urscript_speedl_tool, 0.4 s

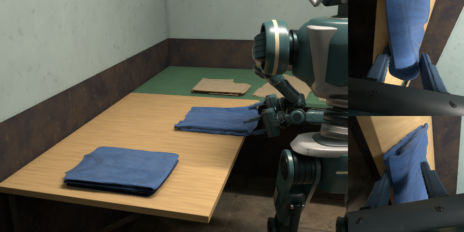R 293 655 1717, -90 31 30, -30 -95 7, 46. L 349 656 1921, -91 31 28, -29 -95 9, 44. Base. Camera 1489, -1 33 94, 100 3 0

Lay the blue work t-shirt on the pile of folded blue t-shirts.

speedl(in_tool([0.001, 0.004, 0.006, 0.00, 0.00, 0.00]), a=5) # right
rq_move(149) # right
speedl(in_tool([0.000, 0.003, 0.004, -0.01, -0.01, -0.01]), a=5) # left
rq_move(159) # left
set_base([0.000, 0.000, 0.000])
